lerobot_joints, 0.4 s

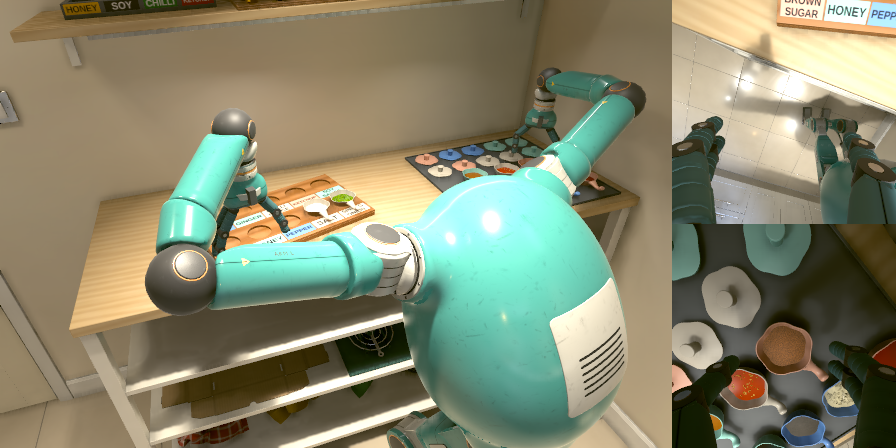R joints 80 118 -71 77 -65 82 -49, 376 -663 931, 1 0 -100, -87 -50 -1, 98, tips 0 -58 146, 12 57 147, -12 57 147. L joints 120 115 -62 127 -57 106 -45, 323 359 1056, 1 0 -100, 0 -100 0, 126, tips 0 75 145, 12 -74 147, -12 -74 147. Torso joints 391. Base. Camera -391 619 1578, 70 -45 -56, -57 -82 -4
{"right_j1.pos": 80.1, "right_j2.pos": 117.6, "right_j3.pos": -70.6, "right_j4.pos": 76.6, "right_j5.pos": -65.3, "right_j6.pos": 81.6, "right_j7.pos": -49.3, "right_grip.pos": 78, "right_thumb_x.pos": 0.0, "right_thumb_y.pos": -58.2, "right_thumb_z.pos": 145.8, "right_index_x.pos": 11.5, "right_index_y.pos": 56.8, "right_index_z.pos": 146.8, "right_middle_x.pos": -11.5, "right_middle_y.pos": 57.2, "right_middle_z.pos": 146.9, "left_j1.pos": 119.9, "left_j2.pos": 115.2, "left_j3.pos": -62.2, "left_j4.pos": 126.9, "left_j5.pos": -57.4, "left_j6.pos": 105.6, "left_j7.pos": -44.6, "left_grip.pos": 100, "left_thumb_x.pos": 0.0, "left_thumb_y.pos": 75.1, "left_thumb_z.pos": 145.4, "left_index_x.pos": 11.5, "left_index_y.pos": -74.1, "left_index_z.pos": 146.5, "left_middle_x.pos": -11.5, "left_middle_y.pos": -74.1, "left_middle_z.pos": 146.5, "t1.pos": 390.7, "forward.pos": 0.0, "left.pos": 0.0, "turn_left.pos": 0.0}

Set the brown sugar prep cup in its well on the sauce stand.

{"right_j1.pos": 78.9, "right_j2.pos": 117.4, "right_j3.pos": -72.2, "right_j4.pos": 77.3, "right_j5.pos": -64.0, "right_j6.pos": 78.8, "right_j7.pos": -49.7, "right_grip.pos": 70, "right_thumb_x.pos": 0.0, "right_thumb_y.pos": -52.2, "right_thumb_z.pos": 145.8, "right_index_x.pos": 11.5, "right_index_y.pos": 52.8, "right_index_z.pos": 146.9, "right_middle_x.pos": -11.5, "right_middle_y.pos": 53.2, "right_middle_z.pos": 146.9, "left_j1.pos": 119.9, "left_j2.pos": 115.2, "left_j3.pos": -62.2, "left_j4.pos": 126.9, "left_j5.pos": -57.4, "left_j6.pos": 105.6, "left_j7.pos": -44.6, "left_grip.pos": 100, "left_thumb_x.pos": 0.0, "left_thumb_y.pos": 75.1, "left_thumb_z.pos": 145.4, "left_index_x.pos": 11.5, "left_index_y.pos": -74.1, "left_index_z.pos": 146.5, "left_middle_x.pos": -11.5, "left_middle_y.pos": -74.1, "left_middle_z.pos": 146.5, "t1.pos": 390.7, "forward.pos": 0.0, "left.pos": 0.0, "turn_left.pos": 0.0}
